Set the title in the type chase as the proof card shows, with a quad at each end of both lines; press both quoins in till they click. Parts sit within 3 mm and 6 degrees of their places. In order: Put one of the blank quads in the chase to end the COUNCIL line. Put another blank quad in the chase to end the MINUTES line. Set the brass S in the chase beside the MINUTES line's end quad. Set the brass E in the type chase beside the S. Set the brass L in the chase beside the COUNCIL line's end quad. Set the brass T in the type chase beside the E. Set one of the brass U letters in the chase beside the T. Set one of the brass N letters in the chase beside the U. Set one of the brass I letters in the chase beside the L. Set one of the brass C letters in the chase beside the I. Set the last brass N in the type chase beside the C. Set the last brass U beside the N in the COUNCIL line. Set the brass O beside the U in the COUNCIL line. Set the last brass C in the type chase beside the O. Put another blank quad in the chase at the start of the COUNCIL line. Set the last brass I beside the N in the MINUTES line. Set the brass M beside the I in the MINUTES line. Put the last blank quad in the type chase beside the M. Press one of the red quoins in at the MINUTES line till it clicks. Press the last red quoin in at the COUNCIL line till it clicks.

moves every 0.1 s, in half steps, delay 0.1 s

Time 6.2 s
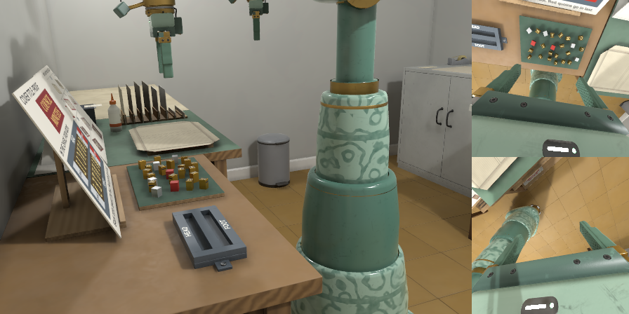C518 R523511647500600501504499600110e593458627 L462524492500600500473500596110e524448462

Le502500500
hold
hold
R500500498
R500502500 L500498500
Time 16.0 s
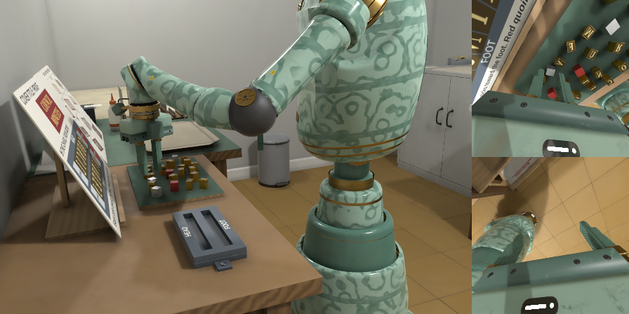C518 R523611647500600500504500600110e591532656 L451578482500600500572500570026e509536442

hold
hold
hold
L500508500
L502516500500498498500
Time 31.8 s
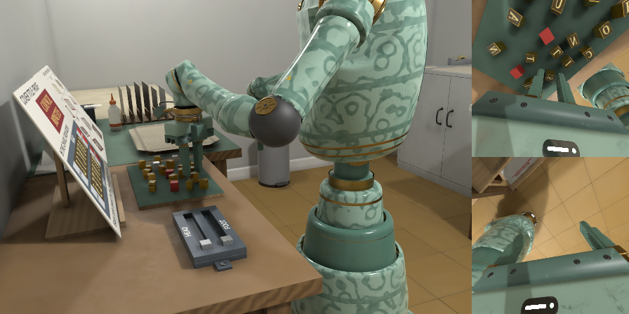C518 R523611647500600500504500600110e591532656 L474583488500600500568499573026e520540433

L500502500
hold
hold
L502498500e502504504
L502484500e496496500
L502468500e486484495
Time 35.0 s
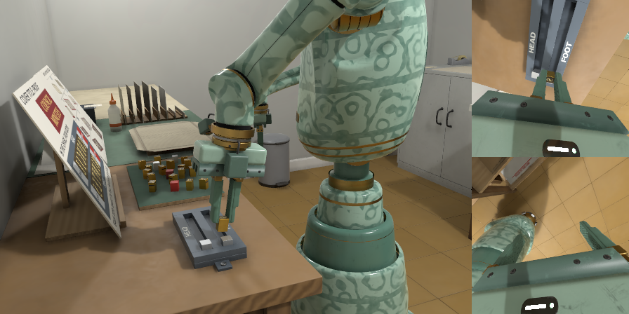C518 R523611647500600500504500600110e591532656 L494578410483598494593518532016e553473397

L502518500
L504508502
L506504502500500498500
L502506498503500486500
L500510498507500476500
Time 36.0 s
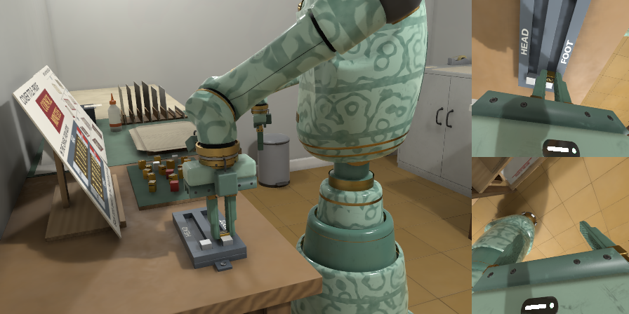C518 R523611647500600500504500600110e591532656 L494583409500600500595500533016e553488396

L500502500500500500510
hold
hold
hold
L500496500
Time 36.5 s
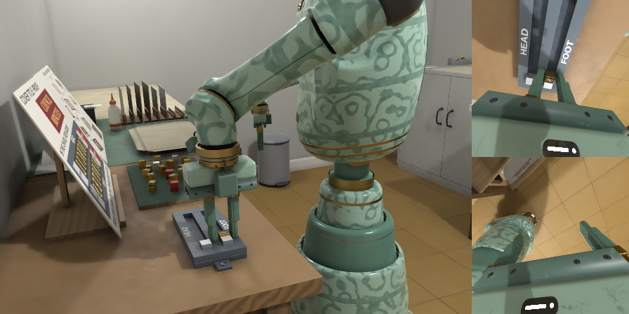C518 R523611647500600500504500600110e591532656 L494583409500600500595500533026e553489396

L502484500
L500474502
L495472516500502500500
L492474538500504500500
L484482571500508498500
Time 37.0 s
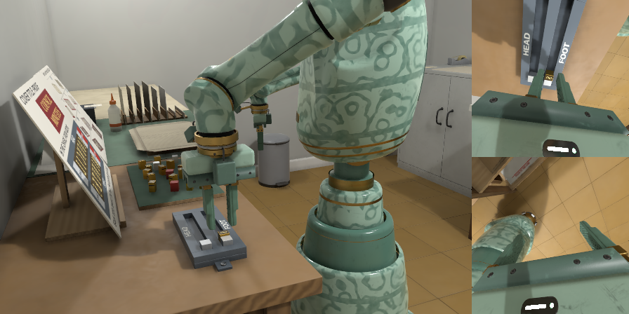C518 R523611647500600500504500600110e591532656 L493577413500600500595500531026e553485396

L477488597500508498500
L472492614500508500500
L465492626500510502500
L463494634500512502500
L465496634500512502500
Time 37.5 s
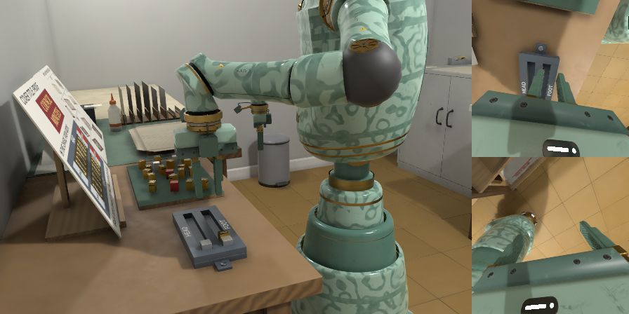C518 R523611647500600500504500600110e591532656 L485575444500600500597500523026e545521404

L467498632500510500500
L467498630500510500500e410554579
L467498630502510500500e414544587
L469498630502510500500e419532590
L469498630502510502500e423522596
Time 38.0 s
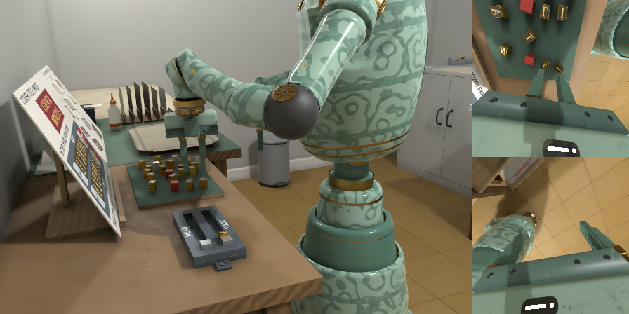C518 R523610647500600500504500600110e591532656 L475575480501600500599499513026e520535426

L469500632502510502500e429516604
L469504630500510500500e442514611
L471508626500510500500e454514615
L475512605502508502500
L480516581502506502500
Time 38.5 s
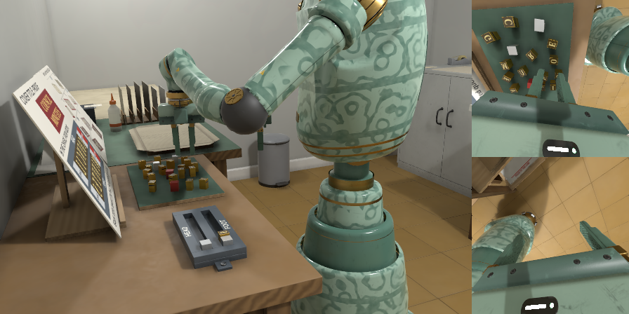C518 R523611647500600500504500600110e591532656 L467577514501600499600499504026e505538455

L488512547502504500500
L495506518
hold
L502500500
L502500500
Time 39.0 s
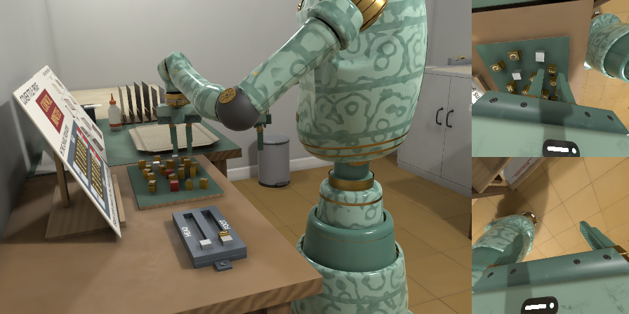C518 R523611647500600500504500600110e591532656 L465578521501600500600499502026e503538462

hold
hold
L502508498500498500500
L504516498500494500500
L502520500
L500520500
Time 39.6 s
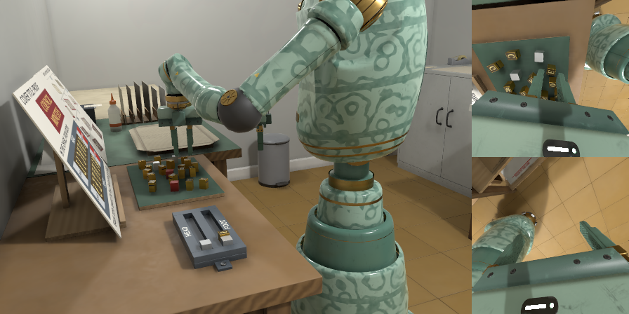C518 R523611647500600500504500600110e591532656 L465581520501600500600499505026e505540462

L502514500
L502506500500500500474
L500502500
hold
hold
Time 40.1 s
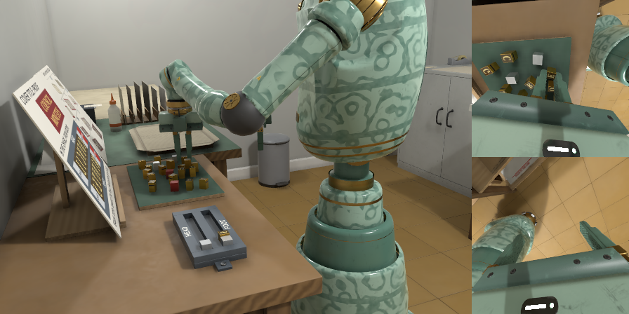C518 R523611647500600500504500600110e591532656 L466583521501600500600499505016e506541462

L500498500
L500484500
L500466498500498500500
L502462496500494500500e488484493
L503466488500486500500
L510474463500460502500
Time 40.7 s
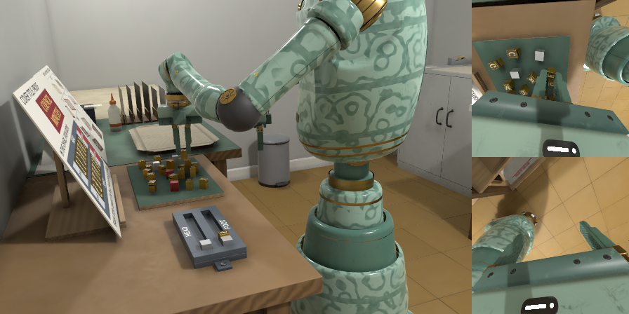C518 R523611647500600500504500600110e591532656 L466577520501600500600499508016e503538460

L517478435500432504500
L523484407500410504500e519480405
L526490388500400504500e535478394
L530494382502396504500e546474389
L530494380502396506500e556470391
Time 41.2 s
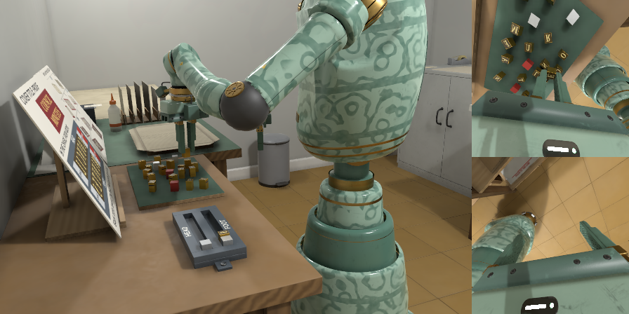C518 R523611647500600500504500600110e591532656 L471572498496600499568503573016e510532434

L532498380502396506500e565468396
L530498380504396506500e573462404
L530498382506396506500e581456410
L530498382506396508500
L530500380506396508500
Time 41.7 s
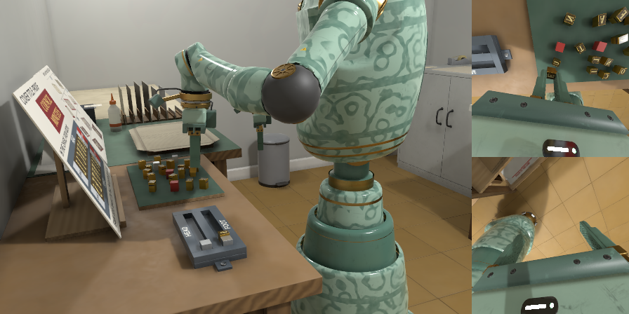C518 R523611647500600500504500600110e591532656 L480572466492600497476501597016e531520409

L530500382508398508500
L530500382511398509500
L530500382511398509500
L528504384511398509500
L526510388513402509500
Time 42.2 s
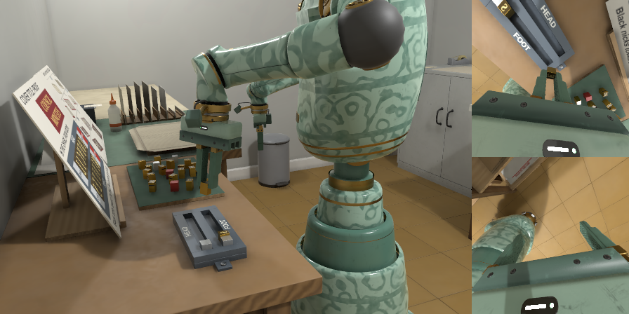C518 R523610647500600500504500600110e591532656 L488572433487599495407489534016e553494396

L523514407513410509500
L518514429510426507500
L510510459506454506500
L503504484502480502500
L502502498500494500500
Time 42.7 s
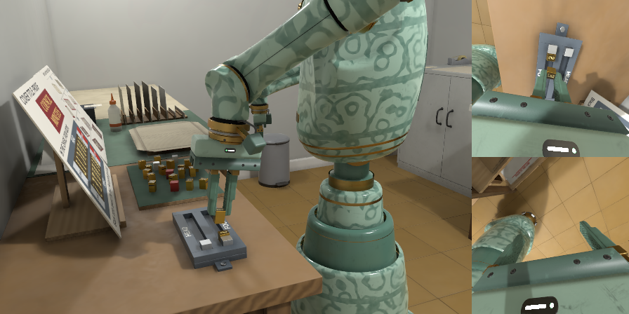C518 R523611647500600500504500600110e591532656 L493575414483598494407482469016e558481396

hold
hold
L500498500
hold
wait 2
L500510498502500500500
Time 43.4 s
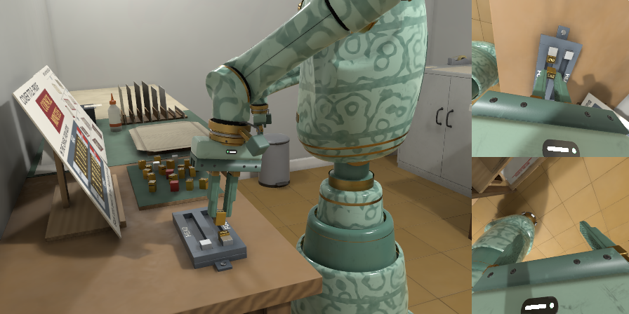C518 R523611647500600500504500600110e591532656 L493575414484598494407483468016e558481396

L500522498502502502500
L502524498502502502500
L502516500
L504508502
L504504500500500498500
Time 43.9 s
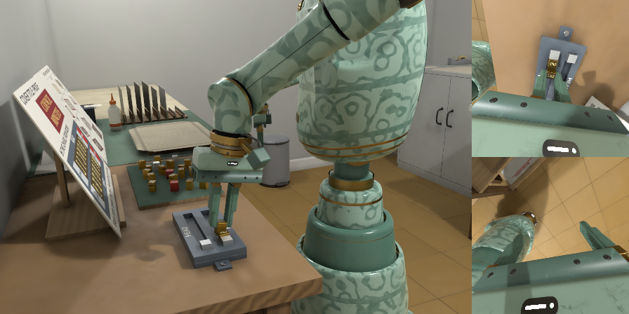C518 R523611647500600500504500600110e591532656 L493580414483598496407482469016e557484395

L502506498503500486500
L498510496507500476500
L498512496507500478500
L500508496505500486500
L500504498504500494500
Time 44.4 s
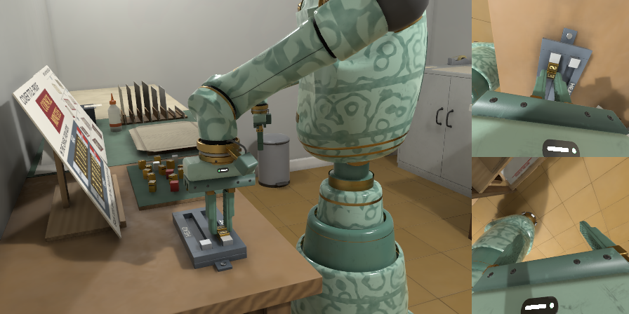C518 R523610647500600500504500600110e591532656 L493583413499600501405499468016e554492395

hold
hold
L500500500500500500510
L500500500500500500506
L500496500
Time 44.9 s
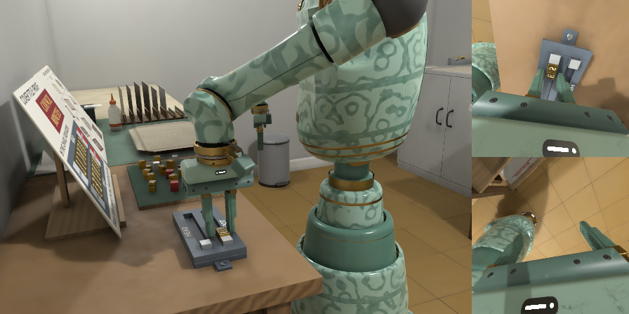C518 R523611647500600500504500600110e591532656 L493583412500600501405500468026e554493396

L500484500
L500474504500502500500
L495472516500512500500
L488474537500526500500
L478482571500546500500
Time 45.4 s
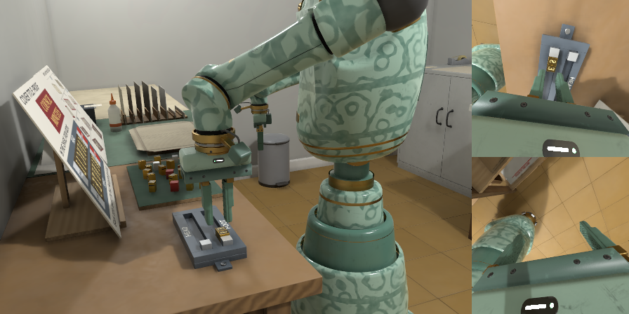C518 R523610647500600500504500600110e591532656 L492577417499600501403500477022e554492395

L467488602498562500500
L460490622498570500500
L459492628500572500500
L459496630500572500500
L459498628500570502500
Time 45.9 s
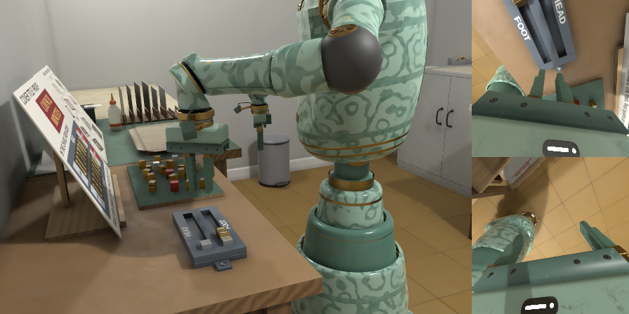C518 R523610647500600500504500600110e591532656 L481575449500600501408500540022e538516404

L457498630500572502500
L459498628498570500500
L459504628498570500500
L460510624500570500500
L467514606502564500500
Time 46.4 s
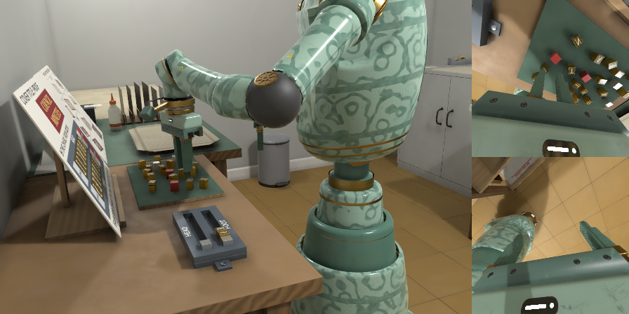C518 R523611647500600500504500600110e591532656 L469576484501600500454501589022e514530428

L476514579502552500500
L486510545502532502500
L497506516500512502500
L500502502500502500500
L500500500
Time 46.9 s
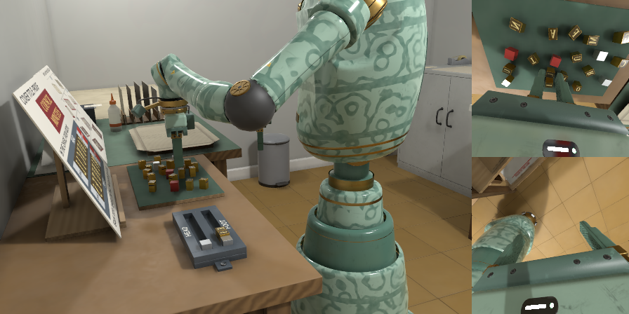C518 R523610647500600500504500600110e591532656 L465578495501600500479500598022e508533438

hold
hold
hold
L500506500
L500514500500498502500
L500520500
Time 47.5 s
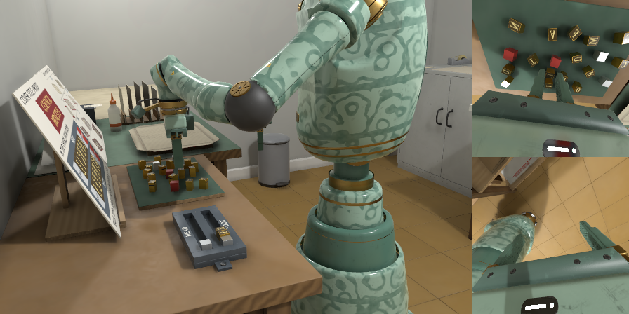C518 R523611647500600500504500600110e591532656 L465580495500600500479500598022e509534439

L500518500e510516507
L502514500
L502508500500500500478
hold
hold
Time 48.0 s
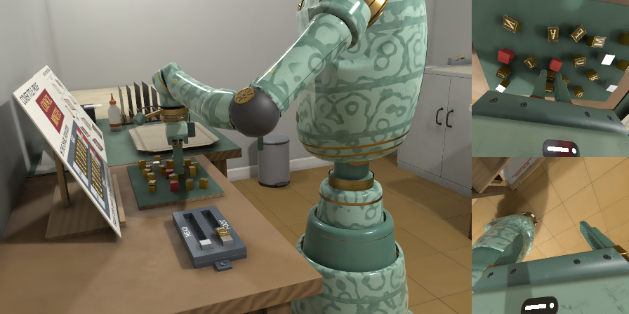C518 R523611647500600500504500600110e591532656 L465583495500600500478500598016e510536440

hold
L500498500
L500484498
L500466498
L502462496500502500500
L503466488500508500500
L508472462498522502500
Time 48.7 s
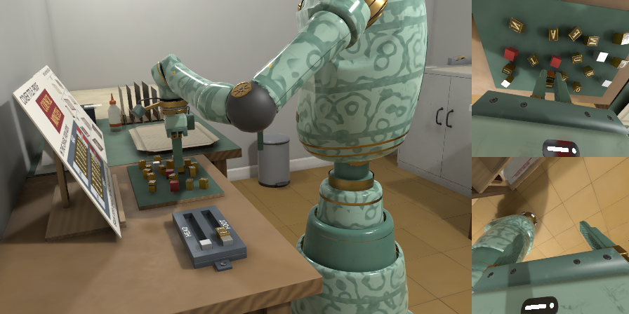C518 R523611647500600500504500600110e591532656 L465577495500600500480500598016e509532437

L516478431498538504500
L523486401498548504500e556494425
L528490380496554504500e574492418
L529494372494558504500
L529494374492558504500
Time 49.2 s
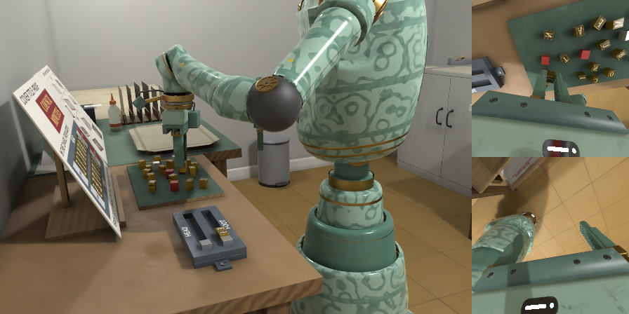C518 R523610647500600500504500600110e591532656 L471572470495600499520502598016e525528417

L529496372492556504500
L529498372492556504500
L529500372492558504500e589432439
L529502372490558505500
L529506374490556505500
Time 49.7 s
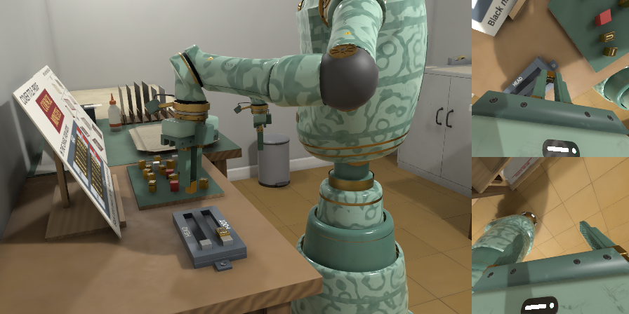C518 R523610647500600500504500600110e591532656 L479572436489599497568510573016e549511399

L528510380490556505500
L521514401490552505500
L516514423492544504500
L510508455494526502500
L505502482496510500500
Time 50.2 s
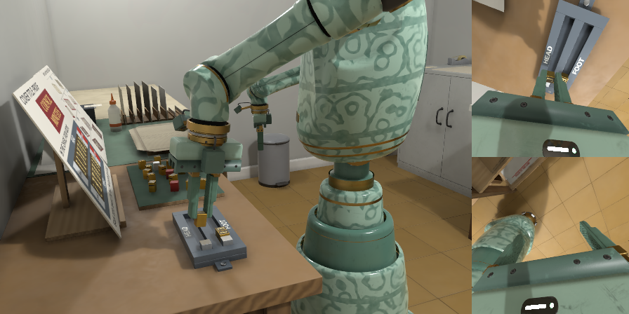C518 R523611647500600500504500600110e591532656 L485575409484598494592517534016e553481396

hold
hold
hold
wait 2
L500512498
L500524498
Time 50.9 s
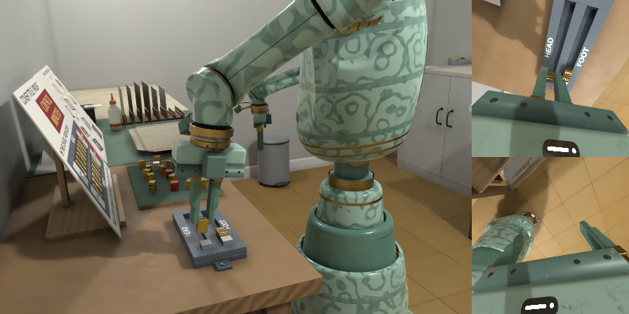C518 R523610647500600500504500600110e591532656 L486576408484598494593518532016e553482396

L502524498
L502516498
L504510502
L506506502500500498500
L502506500503500488500
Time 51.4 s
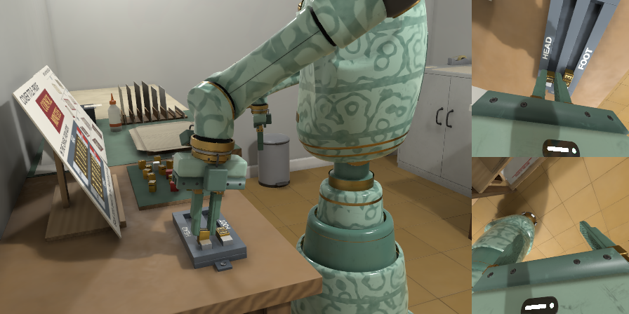C518 R523611647500600500504500600110e591532656 L486581407484598494593518532016e553486396

L500510496509500476500
L500512494509500478500
L500510496505500486500
hold
L500502500500500498500
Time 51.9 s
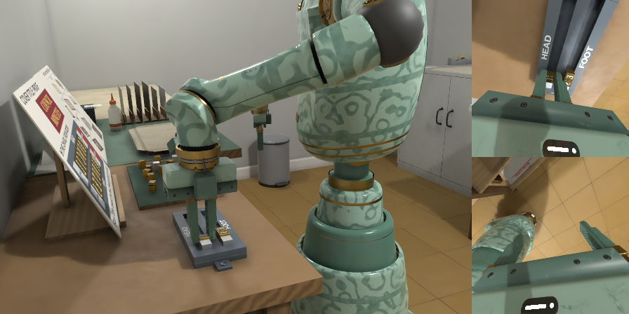C518 R523610647500600500504500600110e591532656 L486583406500600500594500533016e554504397

hold
hold
L502502500500500500510
hold
hold
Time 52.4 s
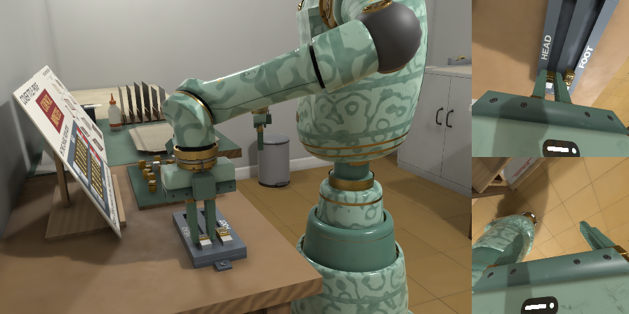C518 R523611647500600500504500600110e591532656 L486583407500600500594500533026e554504397

hold
L500496500
L500484500
L498474502500504500500
L497472516500520500500
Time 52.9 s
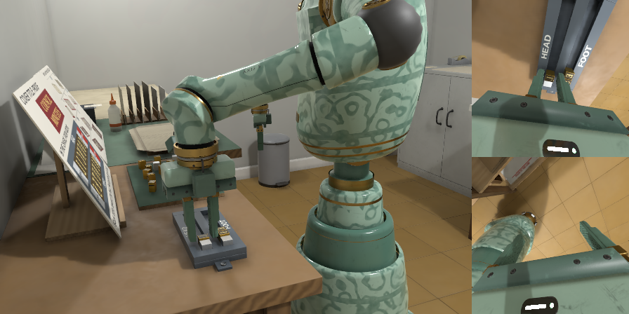C518 R523610647500600500504500600110e591532656 L486580407500600500595500532026e554502397

L492474534500542500500
L481480567500570500500
L473486598500594500500
L468492614500604500500
L466494620500608500500
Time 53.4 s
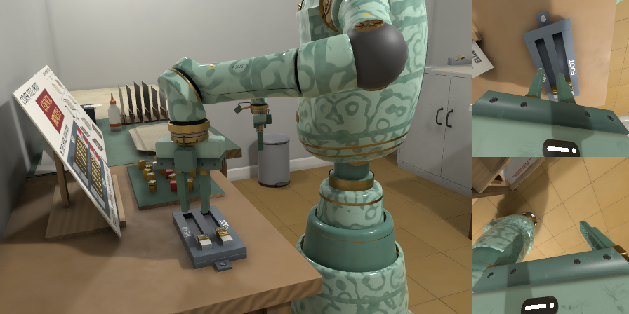C518 R523611647500600500504500600110e591532656 L480576427500600500593500463026e547515401

L466496622500610500500
L466496622500608500500
L466498622502606500500e428560570
L466500622502608500500e430554578
L468504622500608500500e432548584
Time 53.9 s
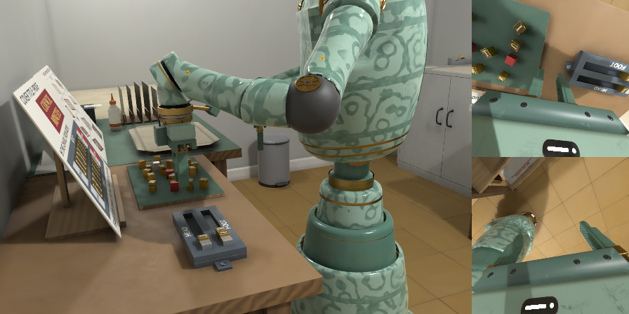C518 R523610647500600500504500600110e591532656 L471575460501600500515500401026e528532418

L470508618500606502500e438542587
L475512597502594500500e456536580
L480512573502578500500
L490510543502548502500
L497506516500522502500
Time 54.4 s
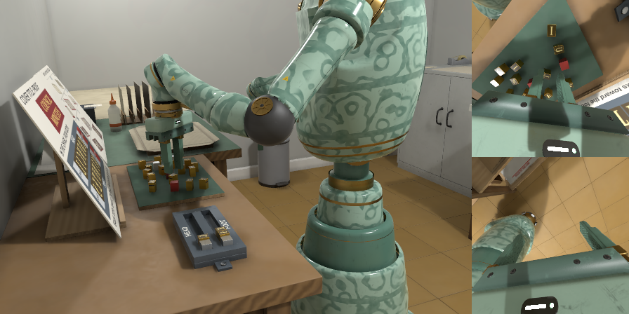C518 R523611647500600500504500600110e591532656 L464578484501600500441500419026e516540437

L500502502
hold
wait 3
L500506500
L500514500
L502520500
